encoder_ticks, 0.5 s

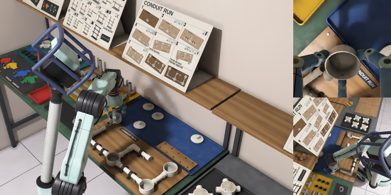R joints -57 11 91 -13 71 109, 305 380 62, 0 -1 -100, 67 -74 0, 58, tips 0 -36 146, 32 19 146, -33 19 146. Torso joints 17. Base. Camera -88 -1115 1294, 29 76 -58, 93 -36 0
1398,2174,3085,1904,2854,3285,58,0,-36,146,32,19,146,-33,19,146,17,0,0,2048

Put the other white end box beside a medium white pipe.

1398,2174,3129,1900,2809,3399,43,0,-6,133,-6,-4,124,7,-4,124,17,0,0,2048
